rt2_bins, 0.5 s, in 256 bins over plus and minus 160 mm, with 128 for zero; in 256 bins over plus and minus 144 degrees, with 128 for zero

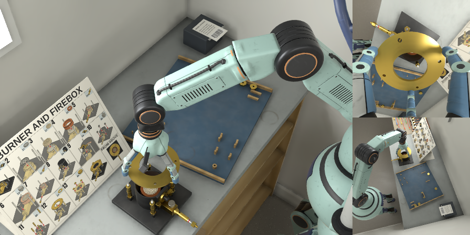R 427 402 172, 1 0 -100, 100 -2 1, 142, tips 0 -82 146, 68 37 147, -68 38 147. Base. Camera -48 901 1229, 39 -49 -78, -79 -61 0

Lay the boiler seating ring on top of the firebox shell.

0 128 141 116 128 128 128 26 128 128 128 128 128 128 128 128 128 128 128 128
